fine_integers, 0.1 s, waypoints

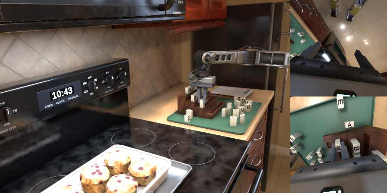R 474 -430 84, 0 0 -100, 66 -75 0, 15. L 280 -12 276, 0 0 -100, 0 100 0, 110. Camera 1006 612 470, -22 -93 -29, -97 25 -6
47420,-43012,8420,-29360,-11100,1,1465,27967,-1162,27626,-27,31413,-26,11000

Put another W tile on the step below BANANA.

47419,-43007,7373,-29353,-11089,4,0,27969,-1180,27625,-100,31411,-25,11000
